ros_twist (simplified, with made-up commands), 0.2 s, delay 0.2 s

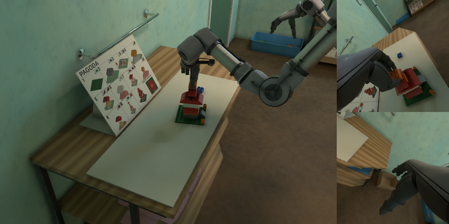R 402 -303 993, 1 -10 -100, 100 1 1, 96, tips 15 -12 123, 26 105 124, 5 106 125, -16 106 122, -40 102 103. L 521 304 936, 2 0 -100, -51 86 -1, 25, tips 14 -25 124, 22 -66 125, 5 -66 125, -12 -43 56, -28 -40 51. Base. Camera -95 1209 1583, 52 -62 -59, -77 -64 0

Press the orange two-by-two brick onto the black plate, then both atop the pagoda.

right_twist: {linear: {x: 0.000, y: 0.000, z: 0.000}, angular: {x: 0.00, y: 0.00, z: 0.00}}
right_gripper: {position: 0.096}
right_thumb: {thumb_x: 0.000, thumb_y: 0.000, thumb_z: 0.000}
right_index: {index_x: 0.000, index_y: 0.000, index_z: 0.000}
right_middle: {middle_x: 0.000, middle_y: 0.000, middle_z: 0.000}
right_ring: {ring_x: 0.000, ring_y: 0.000, ring_z: 0.000}
right_little: {little_x: 0.000, little_y: 0.000, little_z: 0.000}
left_twist: {linear: {x: 0.005, y: 0.002, z: 0.012}, angular: {x: 0.00, y: -0.03, z: 0.00}}
left_gripper: {position: 0.028}
left_thumb: {thumb_x: 0.000, thumb_y: 0.000, thumb_z: 0.000}
left_index: {index_x: 0.000, index_y: -0.011, index_z: 0.000}
left_middle: {middle_x: 0.000, middle_y: -0.011, middle_z: 0.000}
left_ring: {ring_x: 0.000, ring_y: 0.000, ring_z: 0.000}
left_little: {little_x: 0.000, little_y: 0.000, little_z: 0.000}
cmd_vel: {linear: {x: 0.000, y: 0.000}, angular: {z: 0.00}}
